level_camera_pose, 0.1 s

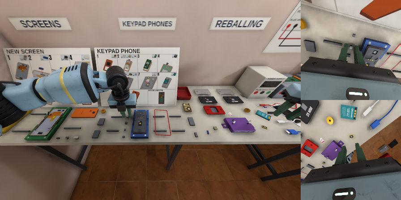R 529 318 246, 0 100 1, 87 0 -49, 28. L -117 399 307, 0 100 0, 100 0 1, 20. Base. Head 0 44. Camera 1271, 0 70 72, 100 0 0
R632580311500600501587500451028 L471600327500600500600500501020 B500500500 E500500

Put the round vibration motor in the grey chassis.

hold
